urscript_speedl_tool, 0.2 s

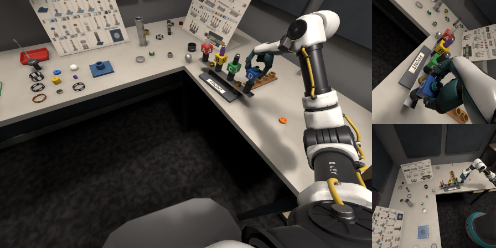R 286 372 529, -1 100 0, -60 0 80, 37, tips 15 19 124, 24 71 125, 6 71 125, -10 42 56, -22 42 51. Base. Head -18 48. Camera 542, 3 81 58, 100 -3 0

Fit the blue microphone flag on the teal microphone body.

speedl(in_tool([0.001, 0.001, 0.065, 0.00, 0.00, 0.00]), a=5)
rq_move(197)
set_thumb([0.000, 0.000, 0.000])
set_index([0.000, 0.000, 0.000])
set_middle([0.000, 0.000, 0.000])
set_ring([0.000, 0.000, 0.000])
set_little([0.000, 0.000, 0.000])
set_base([0.000, 0.000, 0.00])
set_head([0.00, 0.00])
